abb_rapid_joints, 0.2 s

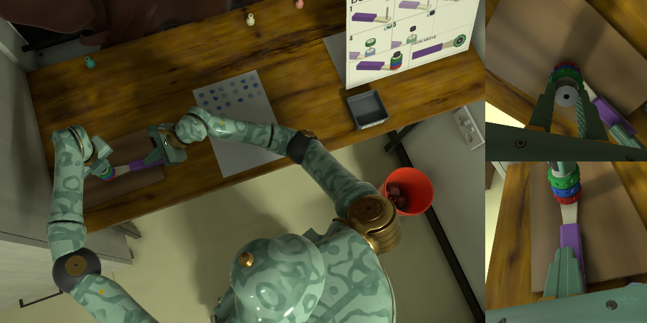R joints 63 14 -51 79 -128 70 -50, 602 51 43, 22 74 -63, 96 -28 0, 0. L joints 109 15 -110 51 -103 97 -168, 652 165 82, 0 0 -100, 15 -99 0, 25. Torso joints 251. Base. Camera 167 58 1223, 22 -17 -96, -63 -78 0
T_ROB_R: MoveAbsJ [63.3,13.6,-51.3,78.6,-128.4,70.3,-50.4], vmax, fine, tool0;
T_ROB_R: g_MoveTo 0.0;
T_ROB_L: MoveAbsJ [108.7,15.4,-109.6,51.0,-102.6,97.1,-167.8], vmax, fine, tool0;
T_ROB_L: g_MoveTo 25.0;
Set_torso [250.7];
Set_base [0.0,0.0,0.0];

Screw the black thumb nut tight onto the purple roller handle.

T_ROB_R: MoveAbsJ [63.2,13.3,-51.7,77.8,-128.6,70.4,-50.5], vmax, fine, tool0;
T_ROB_L: MoveAbsJ [108.5,15.1,-109.6,50.2,-102.5,97.1,-168.3], vmax, fine, tool0;
T_ROB_L: g_MoveTo 38.0;
Set_base [0.0,-0.1,0.0];
